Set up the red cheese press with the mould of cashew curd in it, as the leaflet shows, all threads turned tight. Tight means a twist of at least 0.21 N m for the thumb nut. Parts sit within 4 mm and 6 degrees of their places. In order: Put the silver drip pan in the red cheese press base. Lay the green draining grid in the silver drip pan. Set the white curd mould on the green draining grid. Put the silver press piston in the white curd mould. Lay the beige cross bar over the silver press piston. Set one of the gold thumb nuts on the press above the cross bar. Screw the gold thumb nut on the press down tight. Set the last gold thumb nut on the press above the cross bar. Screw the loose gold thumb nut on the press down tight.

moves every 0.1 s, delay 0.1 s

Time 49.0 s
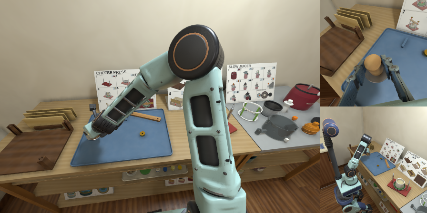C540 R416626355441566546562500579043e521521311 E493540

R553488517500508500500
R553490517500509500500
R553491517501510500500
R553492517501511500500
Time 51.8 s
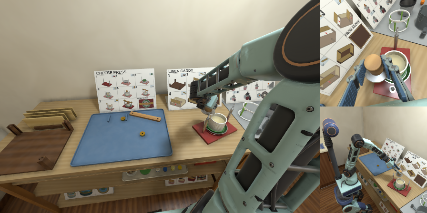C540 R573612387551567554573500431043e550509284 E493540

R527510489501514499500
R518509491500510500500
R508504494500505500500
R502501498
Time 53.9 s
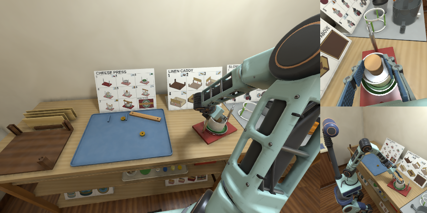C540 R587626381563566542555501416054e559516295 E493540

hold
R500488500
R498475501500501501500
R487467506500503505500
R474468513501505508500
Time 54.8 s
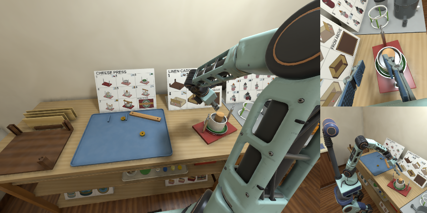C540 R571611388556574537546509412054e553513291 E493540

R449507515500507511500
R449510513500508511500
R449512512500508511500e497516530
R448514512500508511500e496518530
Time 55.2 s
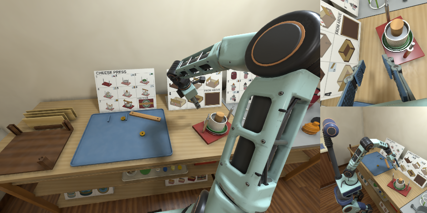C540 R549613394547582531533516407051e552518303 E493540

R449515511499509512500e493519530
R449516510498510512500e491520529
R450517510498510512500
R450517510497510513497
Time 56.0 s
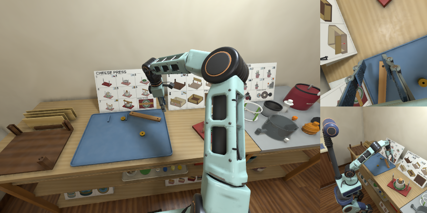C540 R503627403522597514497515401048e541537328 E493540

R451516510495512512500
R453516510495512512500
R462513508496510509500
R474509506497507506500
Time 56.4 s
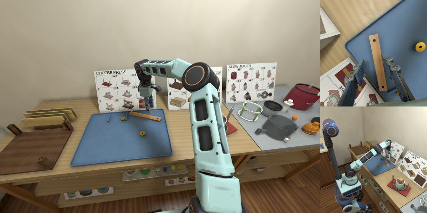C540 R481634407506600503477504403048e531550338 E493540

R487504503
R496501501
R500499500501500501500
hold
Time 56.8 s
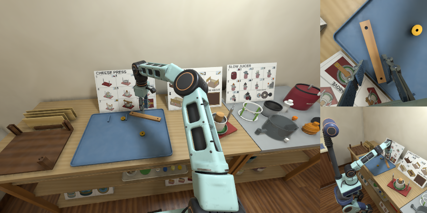C540 R474637409501600500471500404048e526556340 E493540

hold
R499512499500499500500
R498524498e504511505
R499529499500499500500
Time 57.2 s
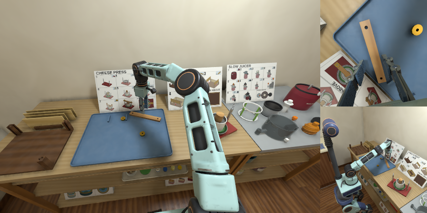C540 R474638409500600500471500404048e527556341 E493540

R499526499
R500520499
R500515500
hold
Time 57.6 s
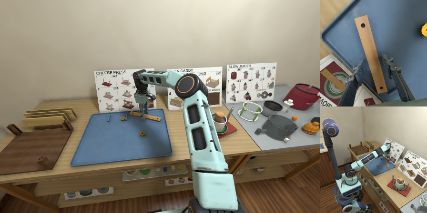C540 R473649408500600500472500404048e528561343 E493540

R500502500
R500500500500500500478
R500500500
hold
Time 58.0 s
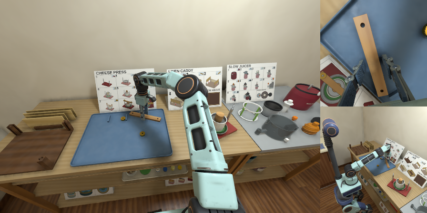C540 R474651408500600500472500404045e528562343 E493540

hold
hold
hold
R500500500500500500491
hold
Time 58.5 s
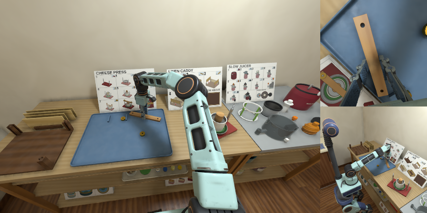C540 R473651408500600500472500404031e528562343 E493540

hold
hold
hold
R500487500
R502473499500499500500
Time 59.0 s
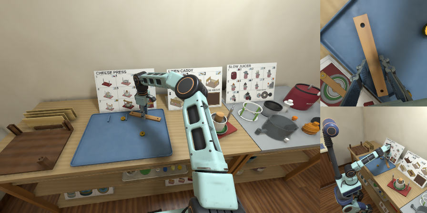C540 R474651408500600500472500404031e528562343 E493540

R513463496500496500500
R525461492500492500500
R536463488500491501500
R542469486500491501500
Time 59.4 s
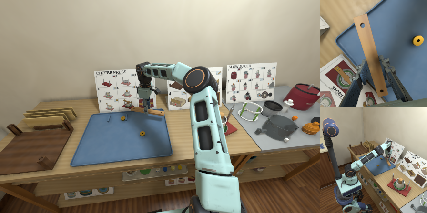C540 R481635406500600501480501402031e533553339 E493540

R545474485499492500500
R547476485499492499500
R548478485499491500500
R548479485499491500500
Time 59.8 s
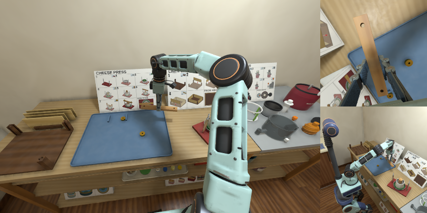C540 R501624399500600501493501400031e550541329 E493540

R549480486499492500500e531487476
R549481486500492500500e530489475
R550482486500492500500e527489473
R550482485500492499500e524490474
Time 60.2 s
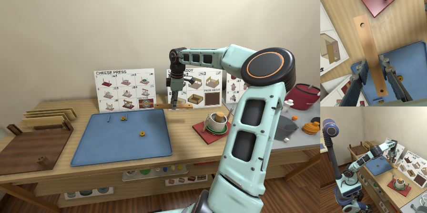C540 R523615393499600501506501400031e564534318 E493540

R550483486499492499500
R551484486499492500500
R551485486500492500500
R551485485500492499500
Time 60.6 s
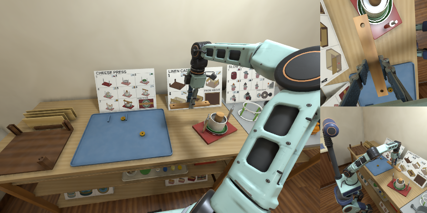C540 R545608387499600500518500402031e574530306 E493540

R551487486500492499500
R551489487500492500500
R552493487500492500500e519505481
R552497487500492499500e520508484
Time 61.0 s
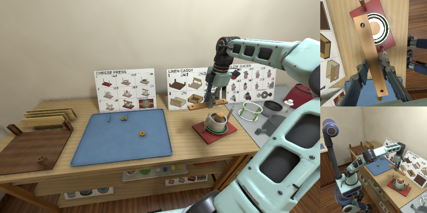C540 R568603381499600501531501405031e582529295 E493540

R553502489500492499500
R550506492500493499500
R540510495499495499500
R527509498500496499500
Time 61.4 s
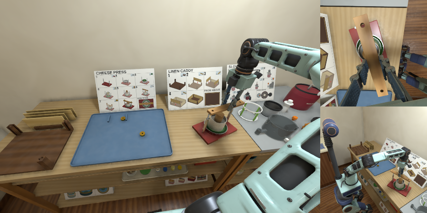C540 R590604376499600500541500409031e590533289 E493540

R514505500
R504502500500499500500
hold
hold
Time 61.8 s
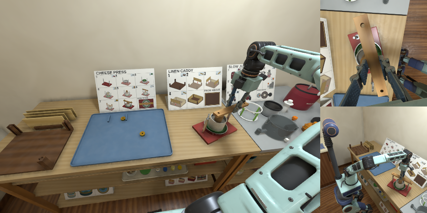C540 R596606376500600500544500410031e593535289 E493540

R491500506
R483501512499500499500
R480503514
R483504512499500499500
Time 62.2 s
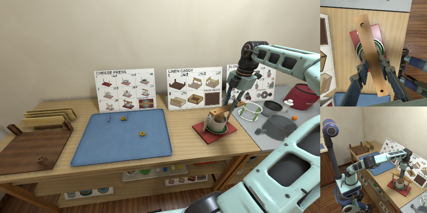C540 R591607379501600499544499410031e592535292 E493540

R490505506
R496507502
R500510500
R501513500
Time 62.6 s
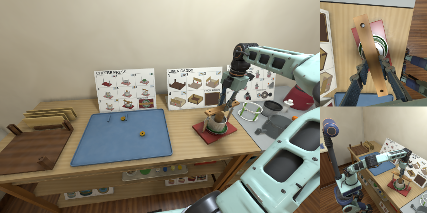C540 R587610382501600498544498410031e590536296 E493540

R500516500
R500518500
R500515500
R500511500e505506500
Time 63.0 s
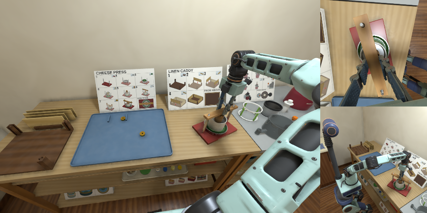C540 R587617382501600498544498410031e592538296 E493540

R499506499
hold
hold
R501501500500500500515
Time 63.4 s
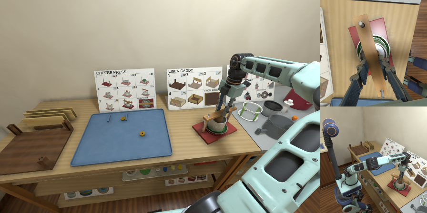C540 R587619382501600499544498410031e593539296 E493540

hold
R500500500
hold
hold
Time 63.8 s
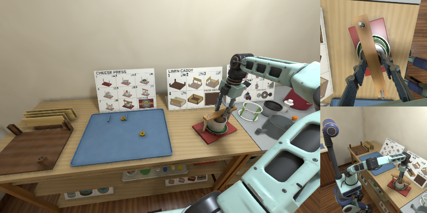C540 R587619382501600499544498410046e593540296 E493540

hold
R500486500500498500500
R497472500500495500500
R484464498500489500500
R470465497500484500500
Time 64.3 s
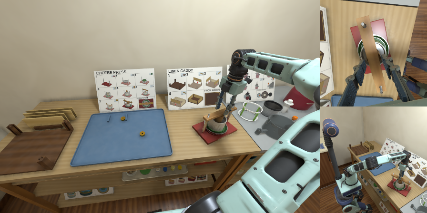C540 R587613382501600499547498412046e592538296 E493540

R458474496500482500500
R450485495500481500500e490491501
R447496495500481501500e493495504
R447503495500482501500e493497507
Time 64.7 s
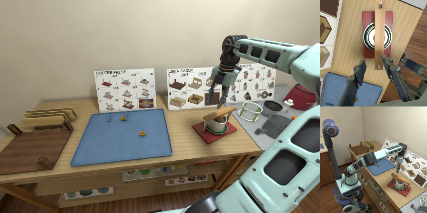C540 R569601380501600499569498428046e587532295 E493540

R447509495500482501500e492499510
R447512495500482501500e492502513
R448515495500481501500
R449518494500481501500
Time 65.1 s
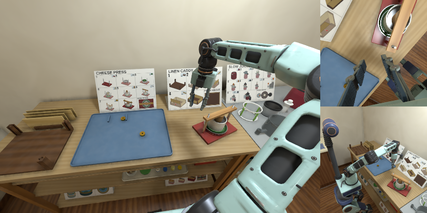C540 R546605377501600499586499449046e583531299 E493540

R450520495500482501500
R450521495500482501500
R451522495500482501500e489511525
R452523495500481501500e487513527
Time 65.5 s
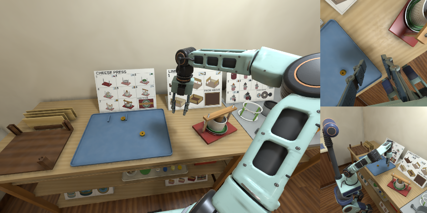C540 R524614375501600499597499476046e578533307 E493540

R451524495500481501500e484513527
R451524495501482501500e481514527
R451523495501482501500
R452523494500482501500
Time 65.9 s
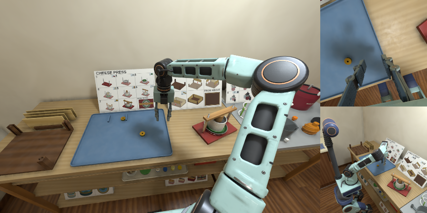C540 R502624372501600500600499505046e570539320 E493540

R452522495500482501500
R454520495501483500500
R462514496501486500500e476514518
R473508497501490501500
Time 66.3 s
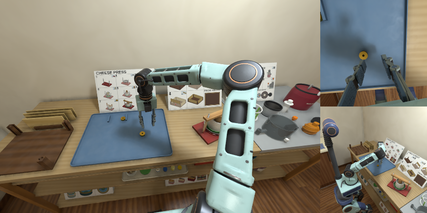C540 R481634370501600500595499532046e557546331 E493540

R486504498500495501500
R496501499
hold
hold
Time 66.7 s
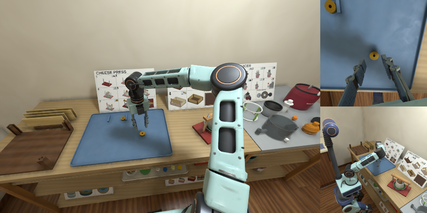C540 R474636369501600500591499541046e552549334 E493540

R501512500500500501500
R502525500
R501530500
R500527500
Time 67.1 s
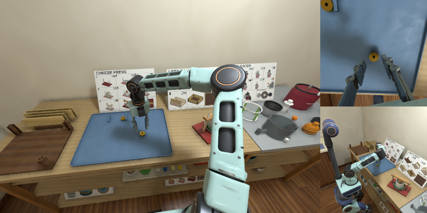C540 R474641369500600500591500541046e552551335 E493540

R500522499
R501515500
R501508500
hold
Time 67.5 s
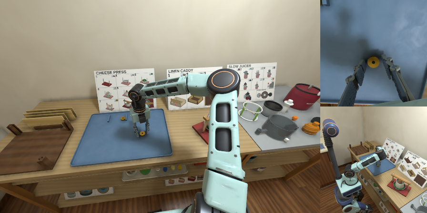C540 R474651369500600500591500541046e552554337 E493540

hold
R499499500500499500478
hold
hold
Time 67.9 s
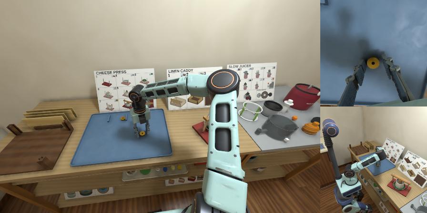C540 R474652369500600500591500541046e552555338 E493540

hold
hold
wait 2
R500500500500500500490
hold
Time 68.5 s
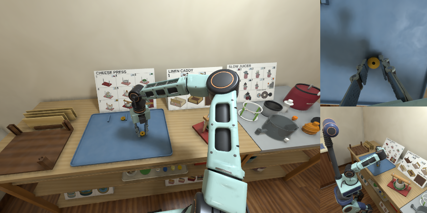C540 R474652369500600500591500542031e551555338 E493540

hold
hold
hold
R501487500
R503474501500498500500e507491494
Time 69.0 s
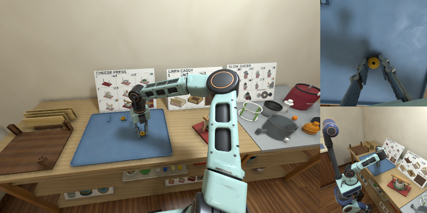C540 R474651369500600500591500542031e552555338 E493540

R512466503501491500500e514490491
R522464506501485500500
R533466507501482500500
R540470508501482500500
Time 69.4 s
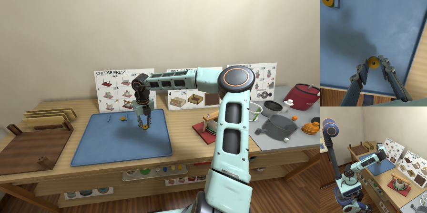C540 R481636371499600501583500556031e557550333 E493540

R544473508501482500500
R547475508501482500500e534500480
R548476507501482499500e533502480
R549477506502481499500e530501479
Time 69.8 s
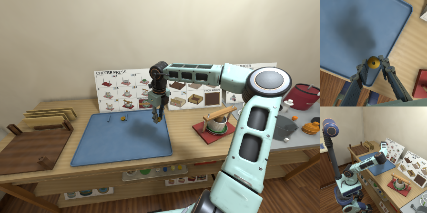C540 R501624374498600503565499576031e573547324 E493540

R549478505501481499500e529502478
R550479504501481499500e526504479
R549479503500481498500e523504480
R549480501500482498500e520504482
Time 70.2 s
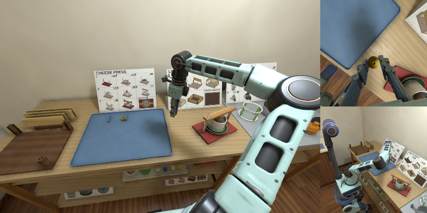C540 R523614376498600504540497592031e586549315 E493540

R549481500499482499500e520505482
R550482499499481499500e519506482
R550485497499481499500e517507482
R551488495499482499500e516508482
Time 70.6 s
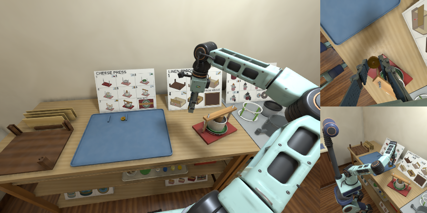C540 R544606376498600502512498599031e596552306 E493540

R551493492499482499500e515502477
R549500490500483499500e513497474
R537507490500487499500
R524510492500490499500
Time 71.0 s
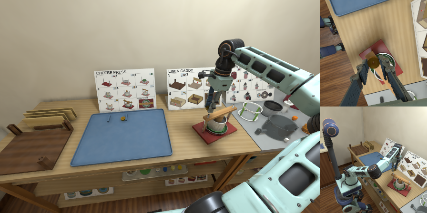C540 R566604373499600501487499599031e603553296 E493540

R512507496
hold
hold
R499500500
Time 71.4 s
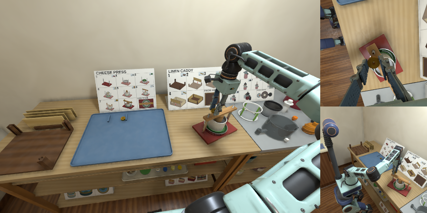C540 R571607371499600500480499598031e606555292 E493540

R498501500
R492501500499500498500
R486502501498500497500
R487504501498500497500
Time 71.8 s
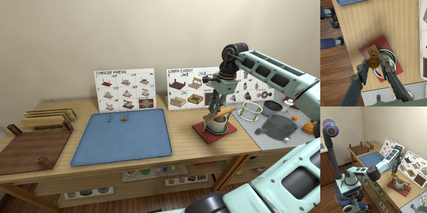C540 R568607371501600499480501598031e605554293 E493540

R494506500
R499507500
R500508500
R500509500
